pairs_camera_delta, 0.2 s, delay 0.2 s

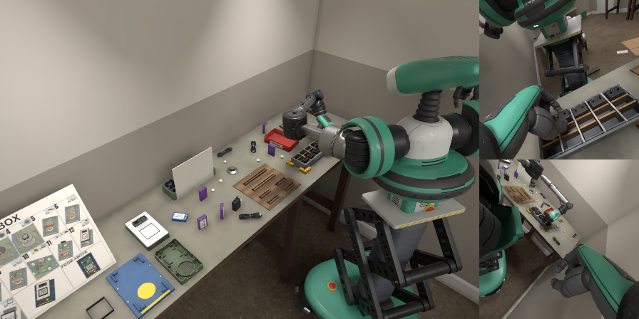R 866 -211 1298, 0 78 63, -87 -30 38, 3, tips 15 34 124, 16 60 125, 6 43 74, -10 40 66, -22 39 60. L 386 -71 1548, -12 89 45, -72 -39 58, 7, tips 16 -31 124, 15 -61 125, 7 -46 63, -10 -43 56, -22 -42 51. Base. Camera 964, 0 -78 -62

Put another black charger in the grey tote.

R: position x=+0 y=+0 z=+0 grip=-1 thumb thumb_x=+0 thumb_y=+1 thumb_z=+0 index index_x=+0 index_y=+0 index_z=+0 middle middle_x=+0 middle_y=+0 middle_z=+0 ring ring_x=+0 ring_y=+0 ring_z=+0 little little_x=+0 little_y=+0 little_z=+0 | L: position x=+0 y=+7 z=+6 grip=-7 thumb thumb_x=+1 thumb_y=-16 thumb_z=-5 index index_x=+3 index_y=+17 index_z=-6 middle middle_x=+0 middle_y=+1 middle_z=+1 ring ring_x=+0 ring_y=+0 ring_z=+0 little little_x=+1 little_y=+0 little_z=+1 | base forward=+0 left=+0 turn_left=+0.0
